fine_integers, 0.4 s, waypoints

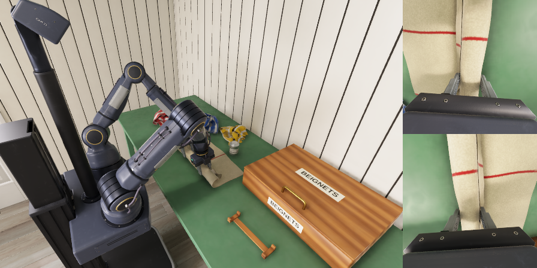R 484 -80 28, 14 0 -99, 99 0 14, 45. L 483 90 28, 14 0 -99, -99 0 -14, 45. Base. Camera 31 -784 794, 44 71 -55, 85 -53 -1
48360,-7973,2801,21475,21494,1509,4521,48286,8968,2788,-21498,21475,-1506,4533,0,0,0

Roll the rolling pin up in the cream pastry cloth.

47654,-8023,4734,22891,22806,-1467,4140,47458,8982,4772,-22901,22857,1563,4040,-22,1,1
